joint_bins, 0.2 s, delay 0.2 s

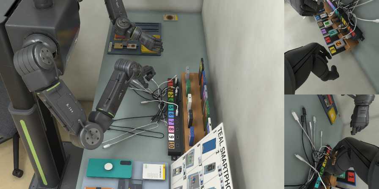R joints 28 19 -58 119 24 -70 -23, 414 62 116, 47 -3 -88, 10 100 2, 9, tips 14 24 90, 15 55 92, 5 36 62, -9 34 55, -18 33 50. L joints 56 79 -99 137 -29 -51 28, 452 263 166, 80 43 -42, -47 88 0, 13, tips 14 -22 90, 14 -57 91, 5 -36 62, -8 -34 56, -18 -33 50. Torso joints 791. Base. Camera 492 -991 1109, -7 70 -71, 99 11 0

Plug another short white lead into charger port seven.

137 126 121 117 151 130 146 28 128 128 128 128 128 128 128 128 128 128 128 128 128 128 128 128 128 128 128 128 128 128 40 128 128 128 128 128 128 128 128 128 128 128 128 128 128 128 128 128 128 128
